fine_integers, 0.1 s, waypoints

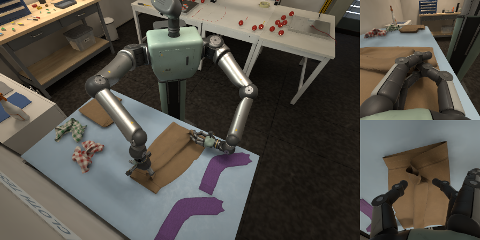R 617 -267 902, -1 -1 -100, -76 -65 1, 53, tips 0 -36 145, 23 99 132, 0 34 147, -23 102 130. L 433 53 876, -64 -76 -14, -75 65 -12, 0, tips 0 0 140, 23 14 139, 0 -13 150, -23 12 140. Base. Camera 996 -150 1824, -59 12 -80, 19 98 0
61671,-26733,90201,28431,-13140,-65,5298,0,-3632,14499,2303,9906,13229,0,3436,14674,-2303,10216,12964,43308,5330,87636,6401,-16435,7337,0,0,-7,13962,2303,1411,13939,0,-1339,15004,-2303,1166,13999,0,0,0

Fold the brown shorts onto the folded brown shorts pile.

62680,-26959,89228,29436,-10828,-34,5275,0,-3580,14493,2303,10373,12771,0,3360,14673,-2303,10334,12888,43283,5351,87634,6388,-16426,7342,0,0,-1414,13026,2303,1425,13903,0,1355,13773,-2303,1029,13974,45,56,1
